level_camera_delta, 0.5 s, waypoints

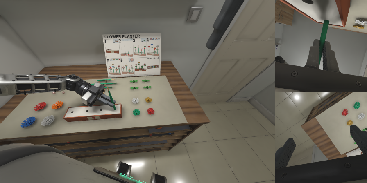R 191 58 158, 0 100 0, -97 0 26, 110. L -124 368 260, 88 37 -30, 33 -1 95, 8. Base. Camera 467, 0 74 68, 100 0 0

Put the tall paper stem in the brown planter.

R500500500 L500511500500500500492 B500500500
